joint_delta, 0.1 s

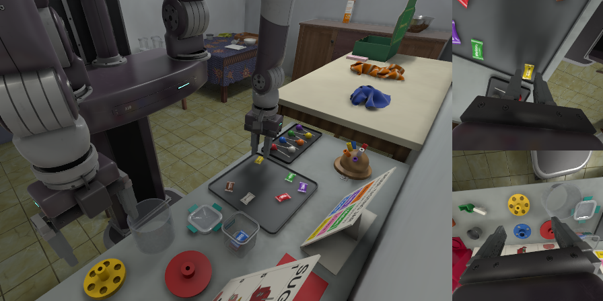R joints 20 14 31 123 0 11 -20, 309 -280 141, 0 0 -100, 0 100 0, 94. L joints -2 33 37 111 -6 -2 105, 338 181 41, 1 0 -100, -99 -13 -1, 27. Torso joints 616. Base. Camera 608 -345 468, -49 64 -59, 80 60 0

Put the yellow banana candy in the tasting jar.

R500500500501499499501500 L503493515488506503491500 B500500500
